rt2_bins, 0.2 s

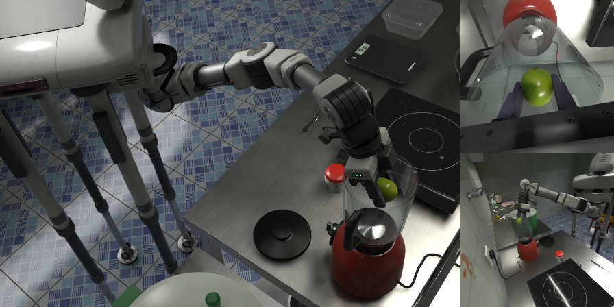R 694 -521 318, 32 -21 -93, 54 84 0, 44. Camera 433 -1094 1167, -2 65 -76, 99 -10 -12

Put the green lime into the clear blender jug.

0 131 126 119 128 128 128 162
